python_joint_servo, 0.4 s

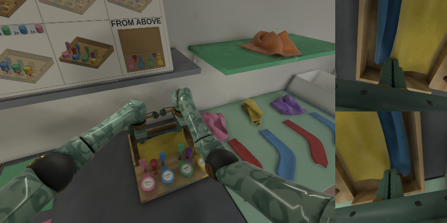R joints 49 -6 -5 61 133 128 44, 587 -173 58, 4 0 -100, 99 14 4, 2. L joints 66 1 -64 56 83 -108 0, 556 23 56, 4 1 -100, -99 -14 -4, 2. Torso joints 335. Base. Head -12 42. Camera 150 -18 598, 73 -16 -67, -21 -98 0
right.servo_j([0.862, -0.097, -0.086, 1.072, 2.325, 2.226, 0.764])
right.gripper.move(0.002)
left.servo_j([1.144, 0.012, -1.125, 0.970, 1.456, -1.890, 0.001])
left.gripper.move(0.002)
torso.move(0.335)
base.move(0.000, 0.000, 0.000)
head.move(-0.211, 0.733)

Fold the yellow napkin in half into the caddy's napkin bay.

right.servo_j([0.912, -0.125, -0.036, 0.949, 2.350, 2.105, 0.815])
right.gripper.move(0.000)
left.servo_j([1.162, -0.030, -1.118, 0.841, 1.417, -1.814, -0.101])
left.gripper.move(0.000)
